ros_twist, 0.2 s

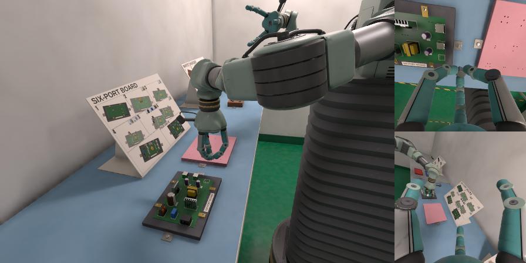R 445 -147 440, 43 90 -7, 90 -43 -6, 142, tips 0 -82 147, 71 41 147, -71 41 147. L 468 323 79, 0 0 -100, 69 -72 0, 13, tips 0 15 146, 11 -6 146, -13 -8 147. Base. Camera 242 839 420, 42 -80 -42, -90 -44 -6

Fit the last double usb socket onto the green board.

right_twist: {linear: {x: 0.000, y: 0.000, z: 0.000}, angular: {x: 0.00, y: 0.00, z: 0.00}}
right_gripper: {position: 0.142}
right_thumb: {thumb_x: 0.000, thumb_y: 0.000, thumb_z: 0.000}
right_index: {index_x: 0.000, index_y: 0.000, index_z: 0.000}
right_middle: {middle_x: 0.000, middle_y: 0.000, middle_z: 0.000}
left_twist: {linear: {x: -0.010, y: 0.106, z: -0.015}, angular: {x: 0.01, y: -0.04, z: 0.72}}
left_gripper: {position: 0.000}
left_thumb: {thumb_x: 0.000, thumb_y: 0.000, thumb_z: 0.000}
left_index: {index_x: 0.000, index_y: 0.000, index_z: 0.000}
left_middle: {middle_x: 0.000, middle_y: 0.000, middle_z: 0.000}
cmd_vel: {linear: {x: 0.000, y: 0.000}, angular: {z: 0.00}}
